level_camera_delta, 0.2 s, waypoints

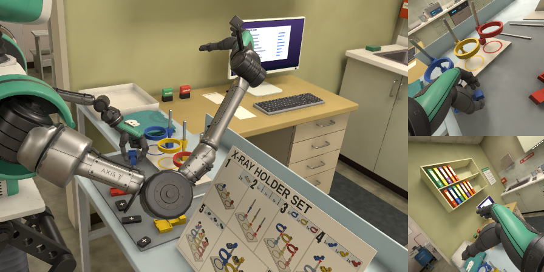R 61 261 1087, -65 16 75, 69 -28 66, 96, tips 15 -12 123, 21 106 124, 4 106 125, -13 107 122, -28 104 102. L -198 760 1291, 6 97 -25, -98 0 -21, 34, tips 15 -22 125, 23 -71 126, 6 -71 125, -10 -40 66, -22 -39 60. Base. Camera 1614, 3 45 89, 100 -8 0

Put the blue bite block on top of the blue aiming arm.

R500499500500500500500 L500507500500502500499t500500500i500500500r500500500l501500499 B500500500
